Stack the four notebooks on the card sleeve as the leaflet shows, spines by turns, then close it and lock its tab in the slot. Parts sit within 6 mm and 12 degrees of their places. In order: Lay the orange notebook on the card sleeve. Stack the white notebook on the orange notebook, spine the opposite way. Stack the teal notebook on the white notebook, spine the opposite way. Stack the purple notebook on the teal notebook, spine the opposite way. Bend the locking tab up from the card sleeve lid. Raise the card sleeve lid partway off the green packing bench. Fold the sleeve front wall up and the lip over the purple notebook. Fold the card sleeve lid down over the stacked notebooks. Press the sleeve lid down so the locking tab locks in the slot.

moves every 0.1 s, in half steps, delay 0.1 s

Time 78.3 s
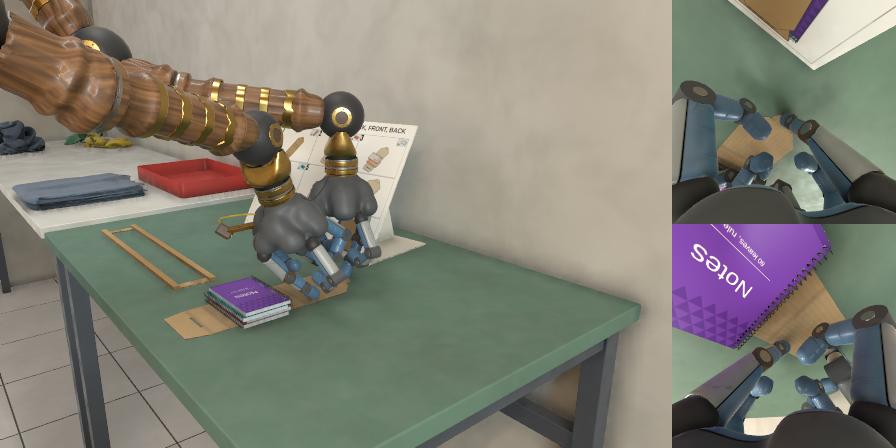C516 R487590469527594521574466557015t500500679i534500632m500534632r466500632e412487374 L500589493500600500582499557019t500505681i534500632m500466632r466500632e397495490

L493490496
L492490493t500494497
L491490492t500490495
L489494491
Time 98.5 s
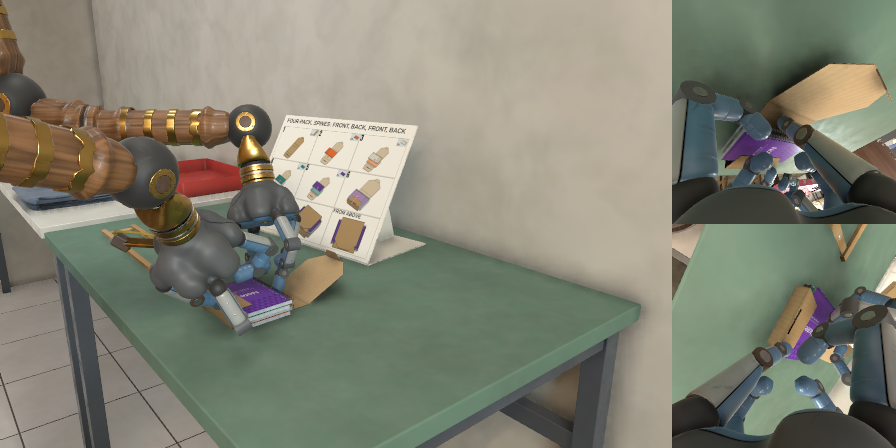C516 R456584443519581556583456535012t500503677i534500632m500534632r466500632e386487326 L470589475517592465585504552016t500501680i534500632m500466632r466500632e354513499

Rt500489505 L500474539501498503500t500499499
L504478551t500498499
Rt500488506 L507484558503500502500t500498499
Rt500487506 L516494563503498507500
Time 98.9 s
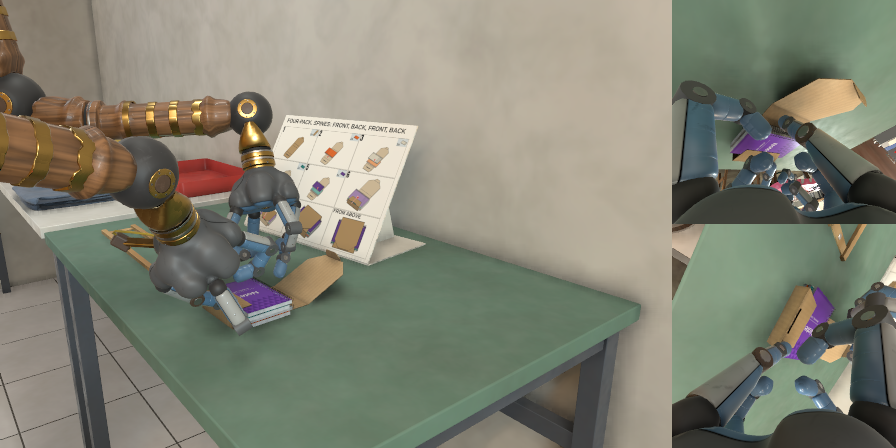C516 R456583443519581556583456535013t500502677i534500632m500534632r466500632e385487326 L471584482517592466584504554016t500501680i534500632m500466632r466500632e354513500

Rt500487507 L530502567501494510500
Rt500487507 L542506563503494511500
L547506554503494511500
Rt500486507 L552504534502496508500e587468487
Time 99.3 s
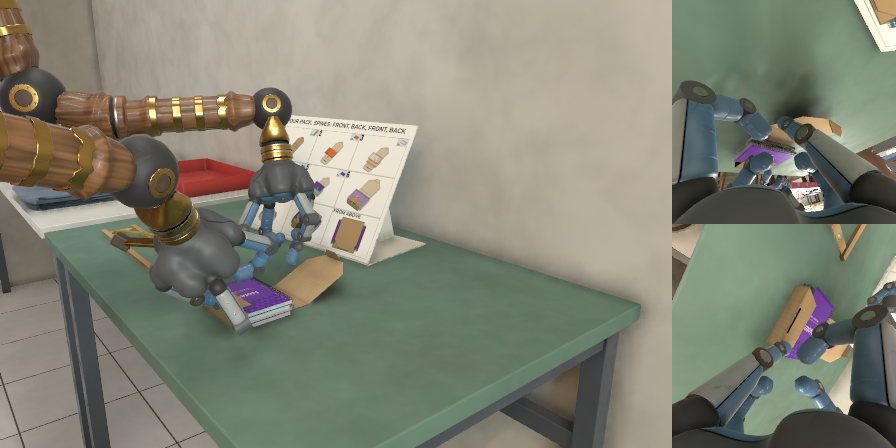C516 R457583443519580556582456535013t500502678i534500632m500534632r466500632e385487326 L477584497512594467582509556014t500500679i534500632m500466632r466500632e366510499

Rt500485507 L556504513502496508500
L550504491503496507500
Rt500488505 L541504475502498504500
L529500468502500504500
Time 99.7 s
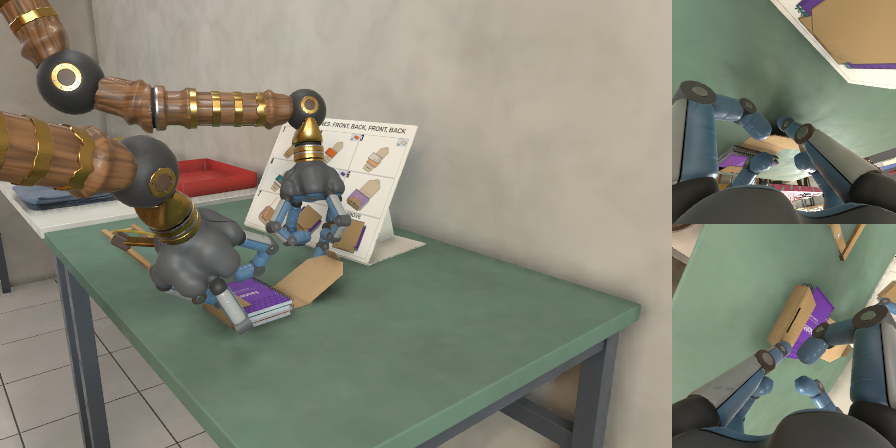C516 R457583443519580556582456535013t500502678i534500632m500534632r466500632e385487326 L489586500507594468579514559014t500500679i534500632m500466632r466500632e384503497

Rt500484507 L518494471
L505484477497498501500
L495474481494498499500
L486470485489500498500
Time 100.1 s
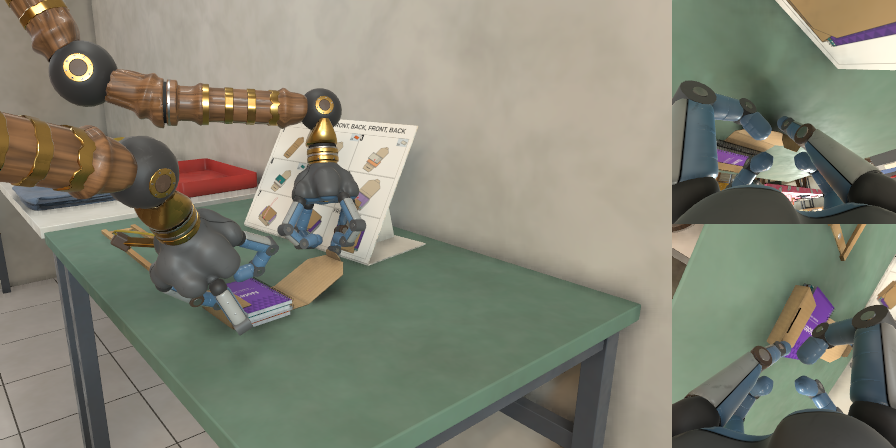C516 R457583443519580556583456535014t500501678i534500632m500534632r466500632e385487326 L493585494505595468579516559014t500500679i534500632m500466632r466500632e389500495

L479466488485500498500
L473470491482498499500
Rt500484508 L468478490480498498500
L464486490480500498500
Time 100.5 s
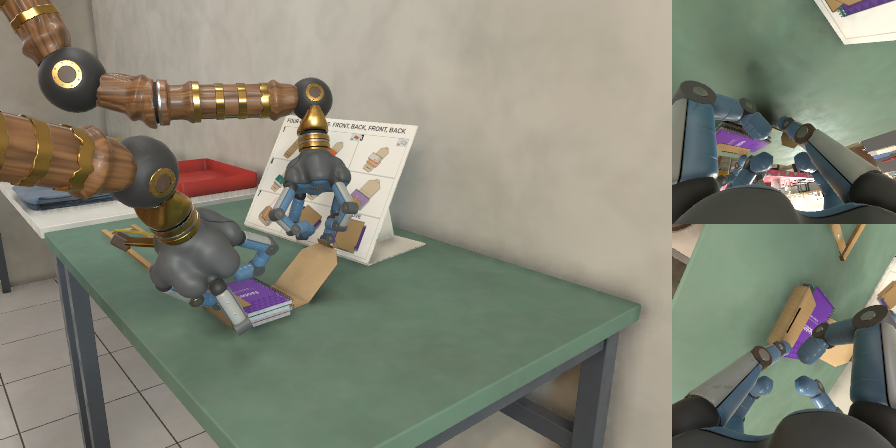C516 R457583443519580556582456535014t500501678i534500632m500534632r466500632e385487326 L489577491507591459579521558015t500500679i534500632m500466632r466500632e383503495

L459490491479500499500
Rt500483507 L457500493479498499500
Rt500482508 L457510493482498499500
Rt500483507 L463520492487500499500
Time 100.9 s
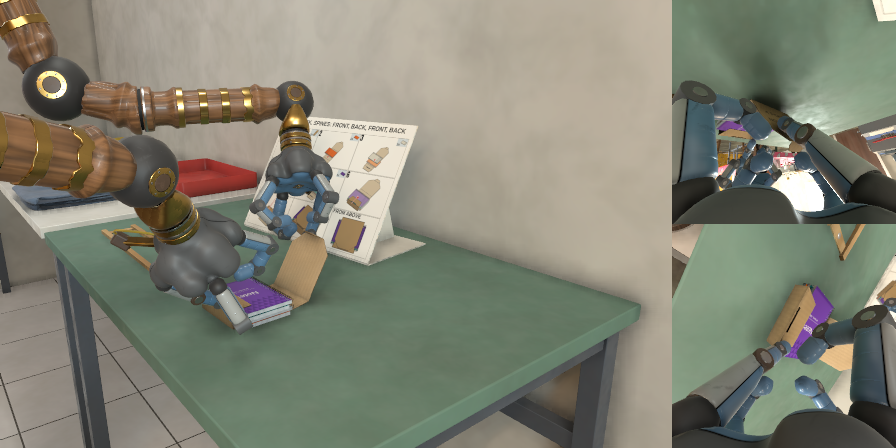C516 R457583443519580556582456535014t500501678i534500632m500534632r466500632e385487326 L482575488508585448578527556015t500500679i534500632m500466632r466500632e375507497

L472526488491500499500
L482528487
Rt500485507 L487526490
Rt500484508 L487512490
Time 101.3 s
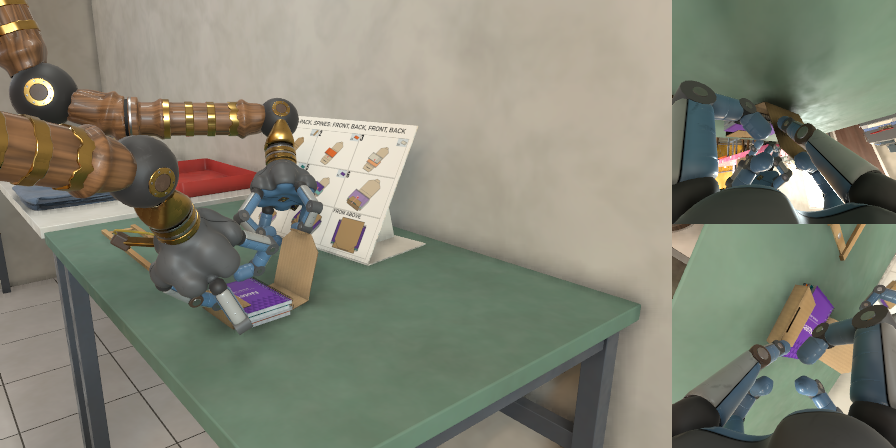C516 R457583443519580556582456535015t500500678i534500632m500534632r466500632e385487326 L475580486509580441578531554015t500500679i534500632m500466632r466500632e369509498

Rt500483508 L486496489t500500499
Rt500485507 L482488487
Rt500485507 L481488486
Rt500486507 L481490486t500498499
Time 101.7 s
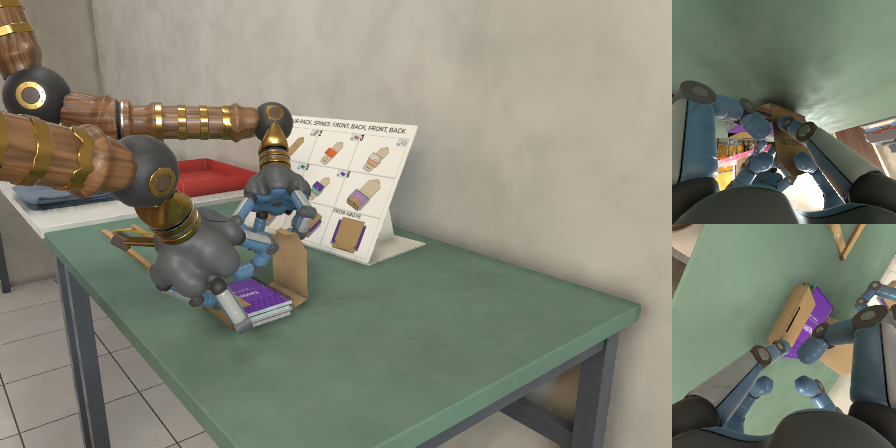C516 R457583443519580556582456535015t500500678i534500632m500534632r466500632e385487326 L472581483509580441578531554016t500501679i534500632m500466632r466500632e365510499

Rt500487507 L479492488t500498499
Rt500486507 L485496491t500498499
Rt500485507 Lt500498499
Rt500484507 Lt500497499
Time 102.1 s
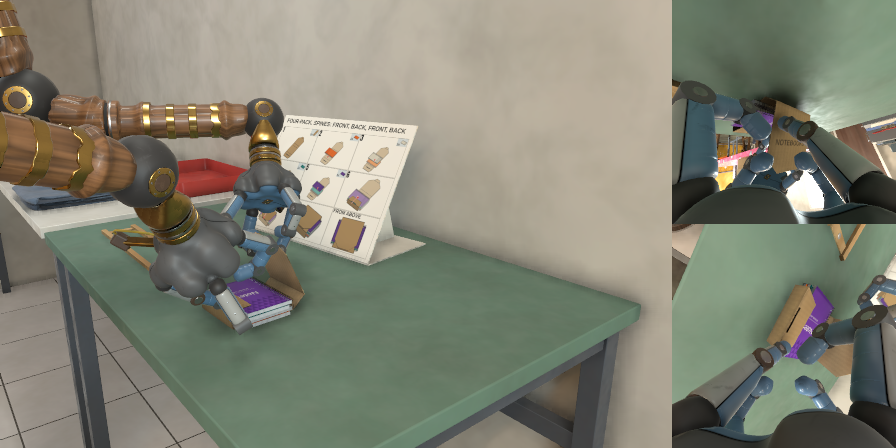C516 R457583443519580556582456535014t500501678i534500632m500534632r466500632e385487326 L468580480509580441578531554015t500500678i534500632m500466632r466500632e360512499

hold
Lt500499500
hold
hold
L499500502t500501500
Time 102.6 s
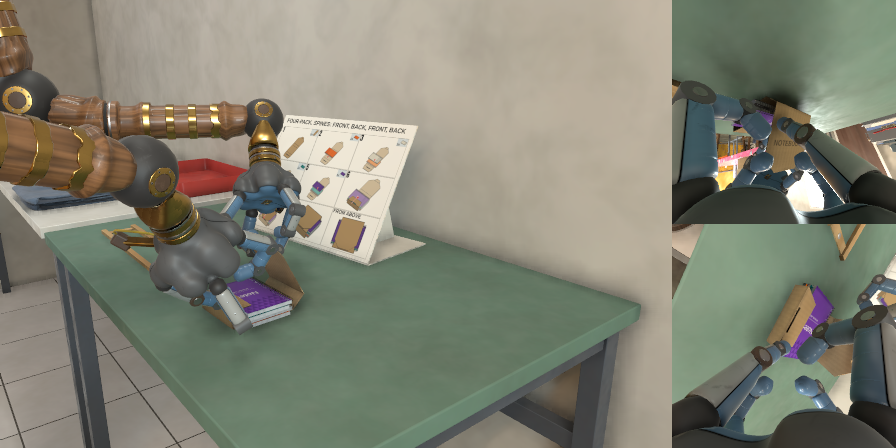C516 R457583443519580556582456535014t500501678i534500632m500534632r466500632e385487326 L468580480509580441578531554013t500499678i534500632m500466632r466500632e360512499

L499502502
hold
Lt500501501
hold
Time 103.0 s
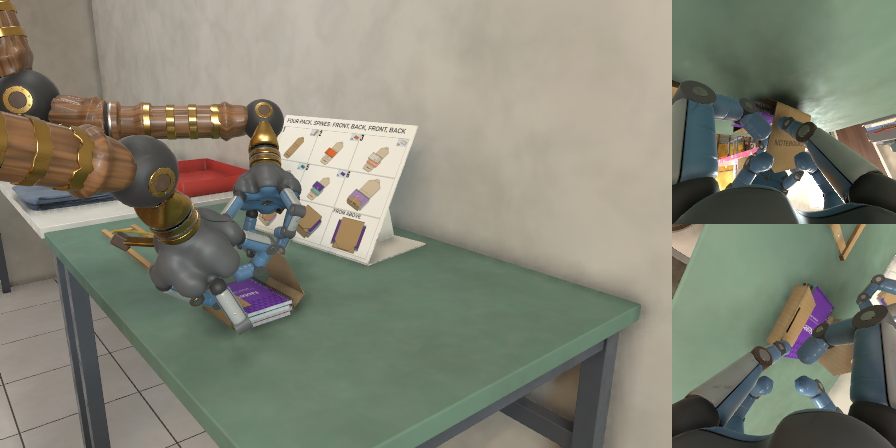C516 R457583443519580556582456535014t500501678i534500632m500534632r466500632e385487326 L468580480509580441578531554014t500500678i534500632m500466632r466500632e360512499

L497498498
Rt500485507 L489498491
L482498487
L482500487
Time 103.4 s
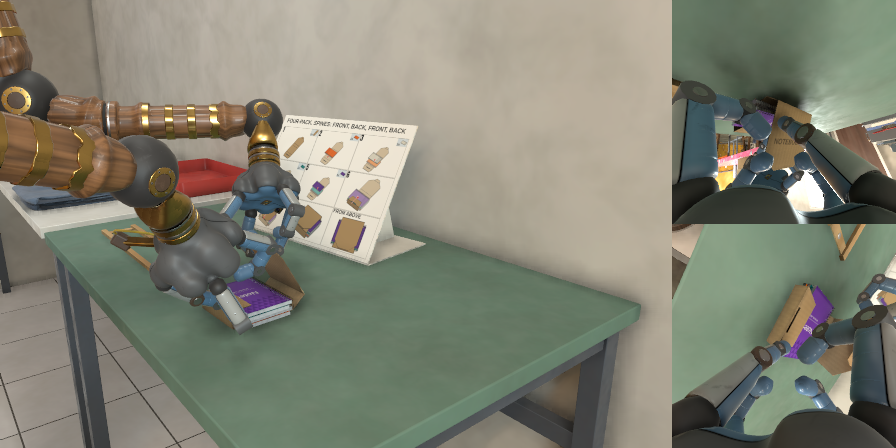C516 R457583443519580556582456535014t500501678i534500632m500534632r466500632e385487326 L468580480509580441578531554015t500500679i534500632m500466632r466500632e359512500

R497508501 L482500487t500499499
R497506501 L484502488
R499504502 L487504490t500499499
L488504493
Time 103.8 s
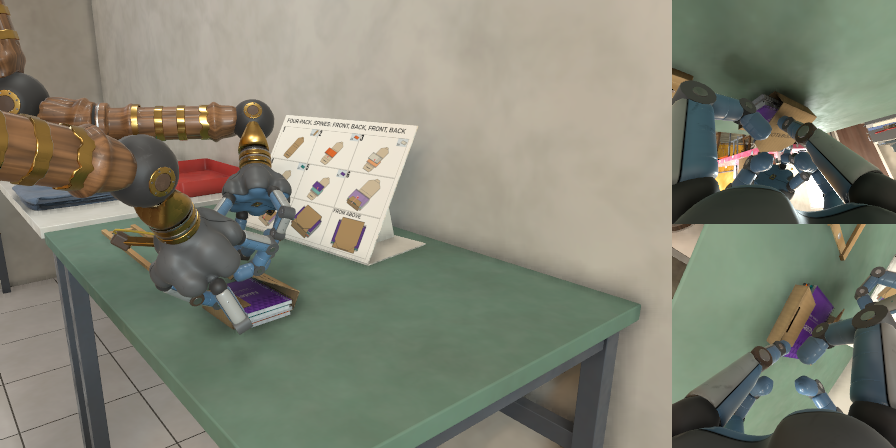C516 R457583443519581556583456535015t500500678i534500632m500534632r466500632e385487326 L464580477509580441578531554015t500500679i534500632m500466632r466500632e355513501

L490504497
Rt500487506
hold
Rt500488506
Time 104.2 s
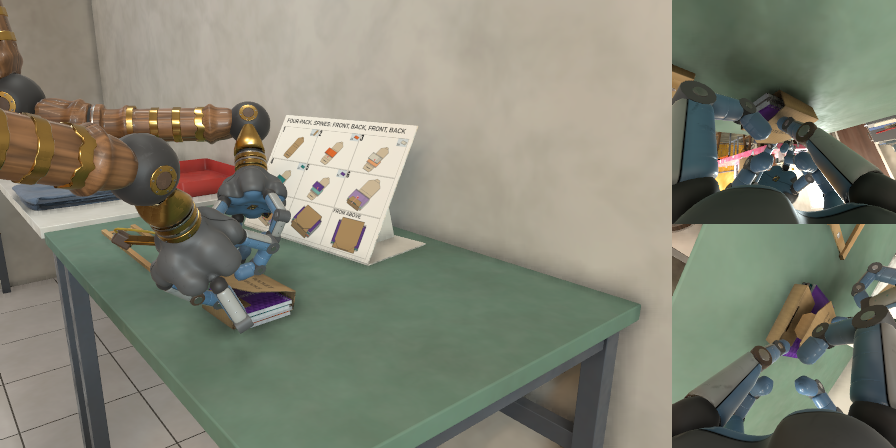C516 R457583443519581556583456535016t500499679i534500632m500534632r466500632e386487326 L462581475509580441578531554014t500499678i534500632m500466632r466500632e353513501

Lt500501501
L498500499
Rt500486506 L495498497
Rt500488505 L495498497
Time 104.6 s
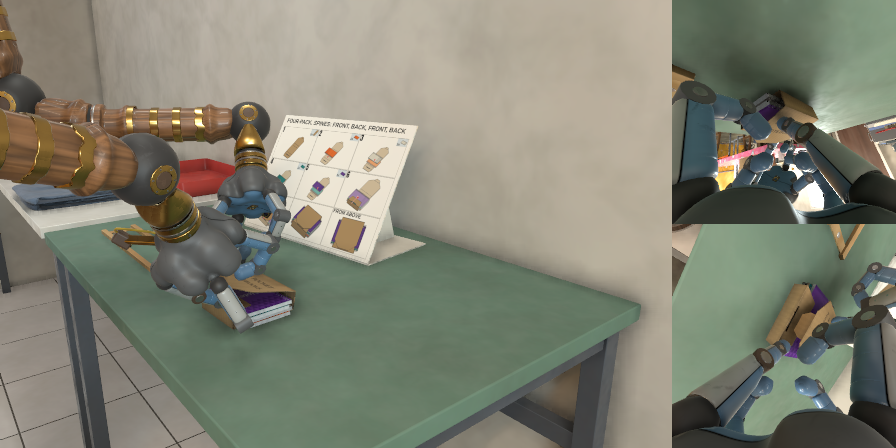C516 R457583443519581556583456535015t500500679i534500632m500534632r466500632e386487326 L462581475509580441578531554014t500499678i534500632m500466632r466500632e353513501

Rt500486506
Rt500488505
hold
Rt500489505
R499506502
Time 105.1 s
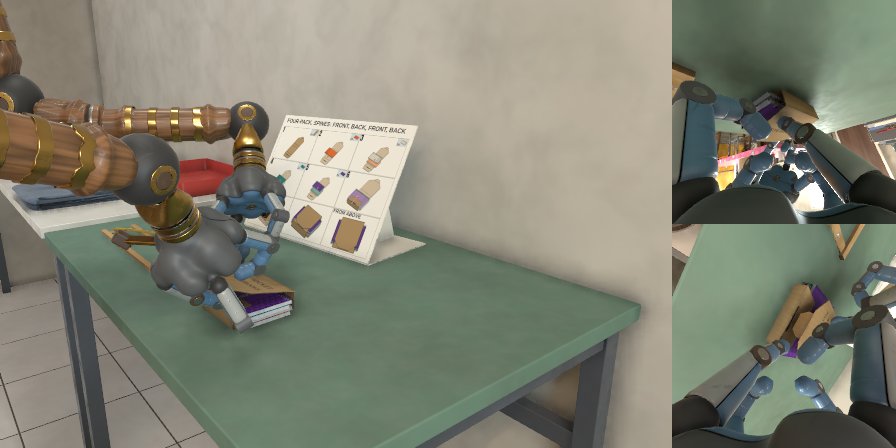C516 R457583443519581556583456535016t500499679i534500632m500534632r466500632e386487326 L462581475509580441578531554014t500500679i534500632m500466632r466500632e352513501

R500506504t500490505
R500506504
Rt500491505
hold
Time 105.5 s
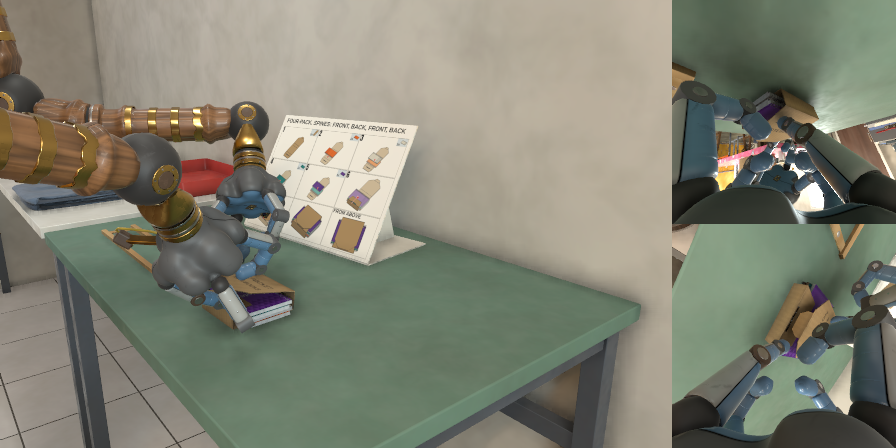C516 R457583443519581556583456535016t500499679i534500632m500534632r466500632e386487326 L462581475509580441578531554014t500500679i534500632m500466632r466500632e352513501

Rt500491505
Rt500491504
Rt500490505 L497500501t500501500
Rt500489505 L497504501
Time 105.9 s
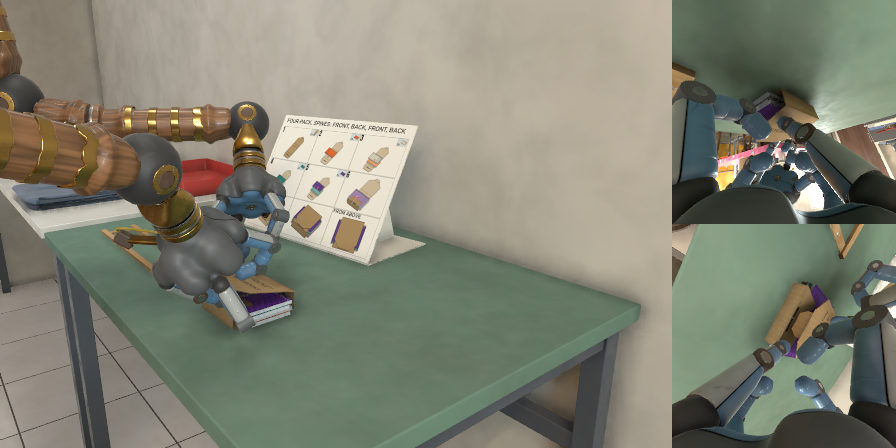C516 R457583443519581556583456535015t500500679i534500632m500534632r466500632e386487327 L462581475509580441578531554014t500500679i534500632m500466632r466500632e352513501

Rt500490505 L498506499
L497504498t500501501
R497506501t500489505 L496502500
Rt500491504 L497502501
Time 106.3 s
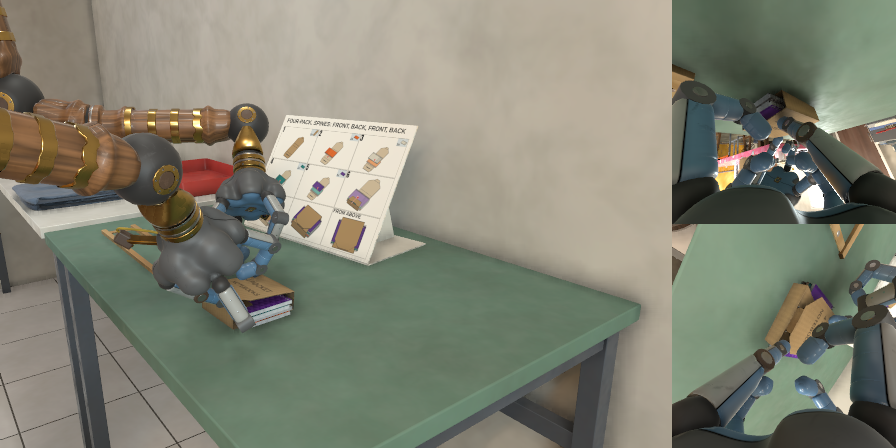C516 R457583443519581556583456535015t500500679i534500632m500534632r466500632e386487327 L461582475509580441578531554014t500500679i534500632m500466632r466500632e352513501

hold
Rt500490505 Lt500502501
hold
L498500499
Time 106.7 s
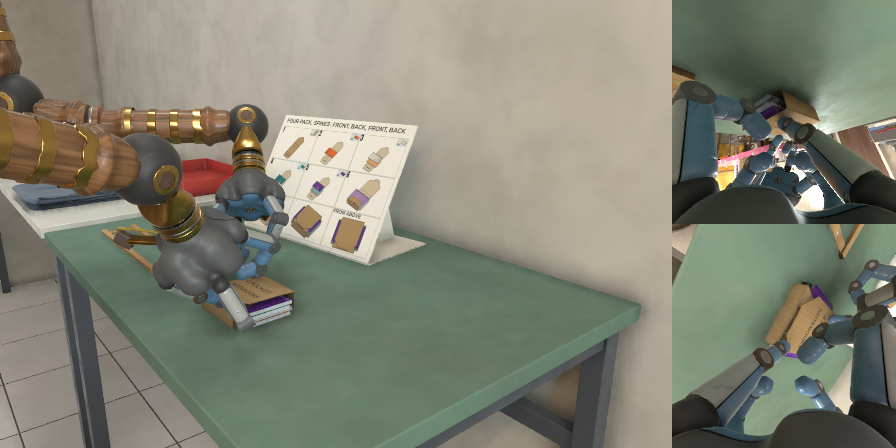C516 R457583443519581556583456535015t500500679i534500632m500534632r466500632e386487327 L461582475509580441578531554014t500500679i534500632m500466632r466500632e352513501

Rt500492504 L495502497
Rt500491504 L492502490
Rt500492503 L487500483
Rt500493503 L481500474
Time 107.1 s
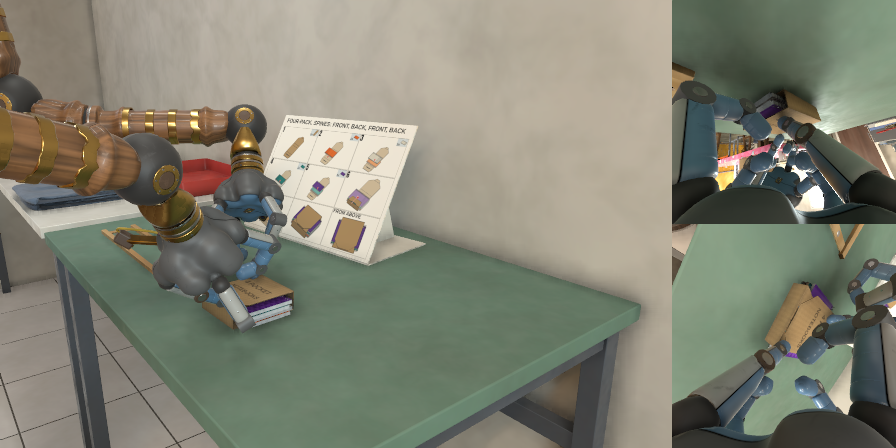C516 R457583443519581556583456535015t500500679i534500632m500534632r466500632e386487327 L460582473509580441578531554015t500500679i534500632m500466632r466500632e351513502

Rt500490504 L476500469
L476500467
Rt500490505 L473500467t500501500
Rt500492504 L476500467
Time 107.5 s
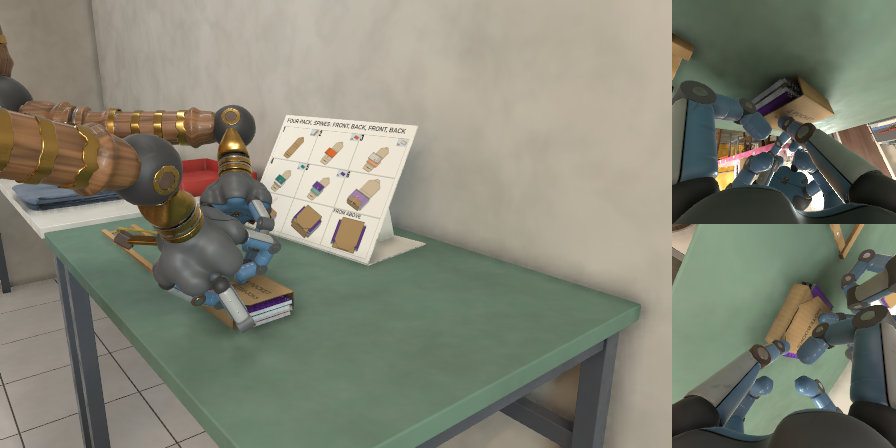C516 R457583443519581556583456535016t500499678i534500632m500534632r466500632e386487327 L456582467509580441578531554015t500501679i534500632m500466632r466500632e346514503

L478502470
Rt500492504 L485504479
L492508490t500500501
Rt500493504 L497510498t500500501
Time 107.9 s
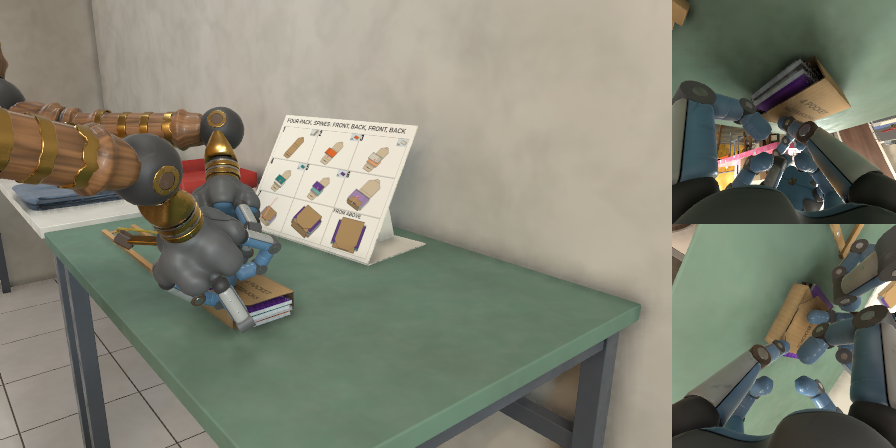C516 R457583443519581556583456535016t500499679i534500632m500534632r466500632e386487327 L452582461509580441578531554014t500500678i534500632m500466632r466500632e342515505

L497514501t500502501
L496516500t500500499
Rt500493504 L493518500t500503501
L495518501t500508504
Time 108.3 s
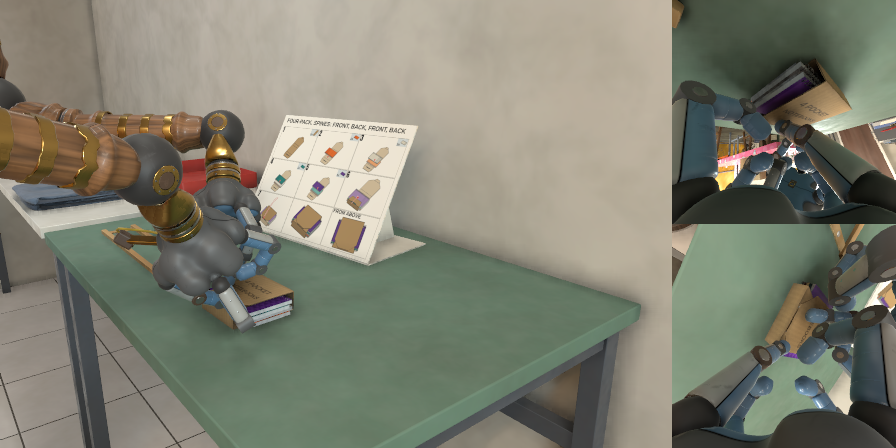C516 R457583443519581556583456535015t500500679i534500632m500534632r466500632e386487327 L452583461510580441578531554009t500494675i534500632m500466632r466500632e342514504

L495514501
L493510500
L493502500t500512507
Rt500492504 L495496501t500513508
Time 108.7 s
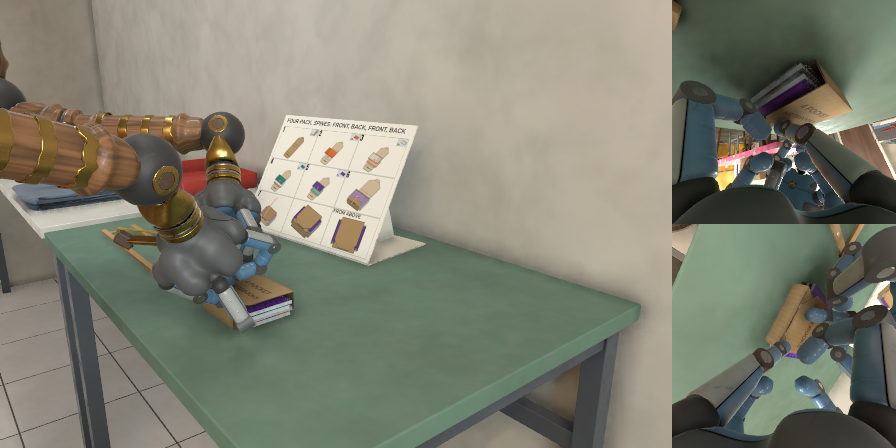C516 R457583443519581556583456535015t500500679i534500632m500534632r466500632e386487327 L452584461509580440578531554008t500493674i534500632m500466632r466500632e342514504

Rt500491504 L496490502t500512507
L500482504t500512507
Rt500490504 L503472507t500511506
Rt500492504 L504470505t500503502
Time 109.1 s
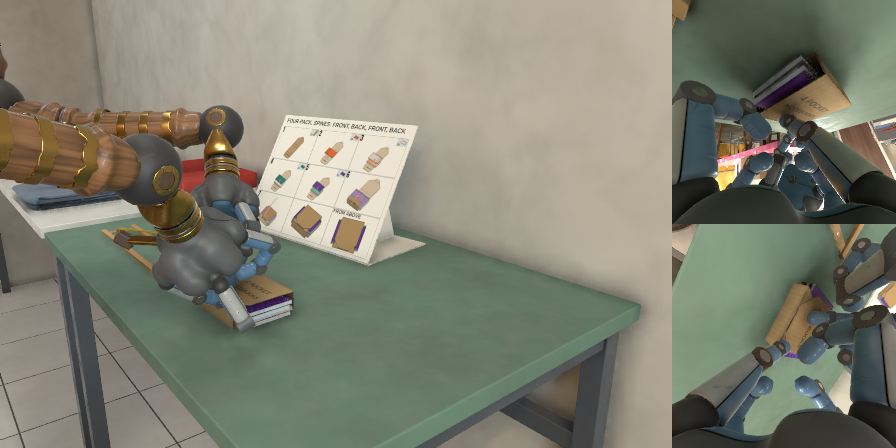C516 R457583443519581556583456535015t500500679i534500632m500534632r466500632e386487327 L452581461509580441578531554020t500506682i534500632m500466632r466500632e341515505

Rt500492504 L502482504t500494497
Lt500494497
Lt500495497
Lt500497498
R497502501t500493504 L498496499t500498499
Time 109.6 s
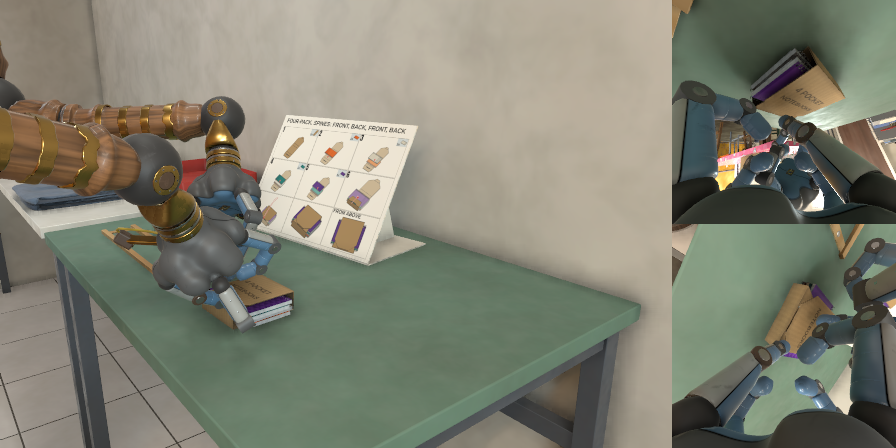C516 R457583443519581556583456535015t500500679i534500632m500534632r466500632e386487327 L452578462509580441578531554017t500502680i534500632m500466632r466500632e342515505

R497494501 L498488499
R497484501 L497478501
R496474502 L499472502
R493462496t500499500 L494464506
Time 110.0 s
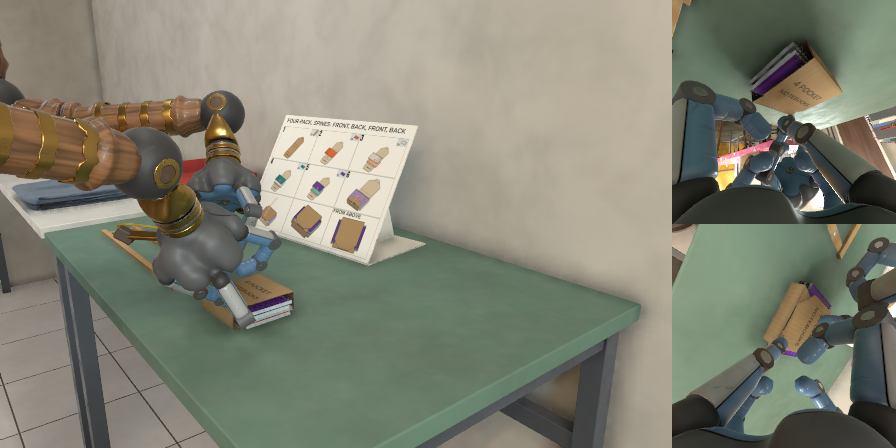C516 R458581443519581556583456535020t500495682i534500632m500534632r466500632e386487326 L453575461509580441578531554015t500500679i534500632m500466632r466500632e341515505

R486448480497500501500t500504498 L484450518503500499500
R476440467493502500500t500506497 L473440533508500498500
R461438453485502498500t500505497 L459436545518498494500
R453440443479502496500t500503498 L449440553525498494500e454500533
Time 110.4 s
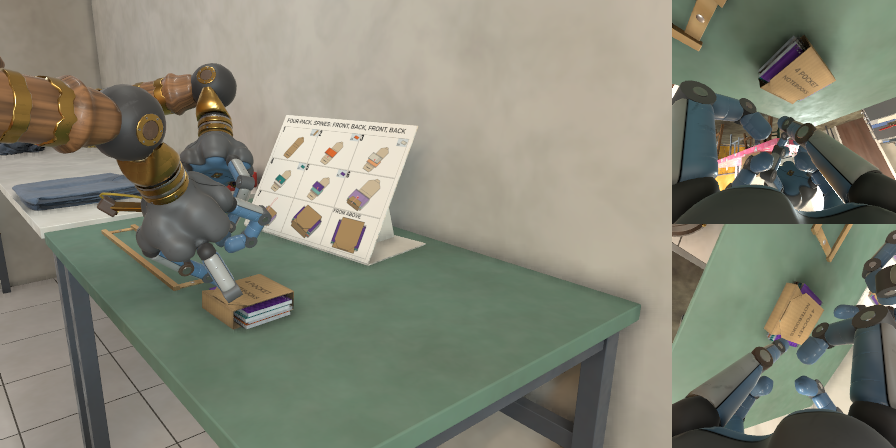C516 R455571439519582553583457536018t500497681i534500632m500534632r465500632e383484320 L450565466510582444578528555015t500500679i534500632m500466632r466500632e338515507

R450444439478502498500 L444444557525498494500
R455450443481502500500 L449452553521498496500
R462462454e491466462 L459462545
R473474467495500501500 L471476532504500500500
